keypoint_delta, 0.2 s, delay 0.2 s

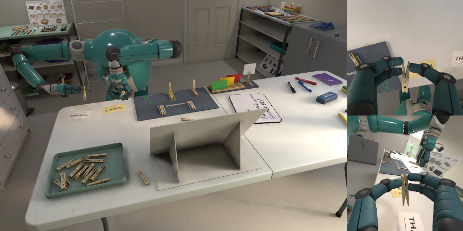R -505 579 1120, 100 0 -5, -5 -35 -93, 9, tips 0 -14 129, 12 12 130, -12 12 130. L -285 590 1017, 0 100 -1, -100 0 6, 10, tips 0 15 129, 12 -11 131, -12 -12 130. Base. Camera 1451, -2 57 82, 100 3 0

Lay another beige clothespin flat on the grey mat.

R499500501501496490501503508t500505497i500495497m500496498 L499500500510499500491499501t500496498i500503498m500504498 B438531612
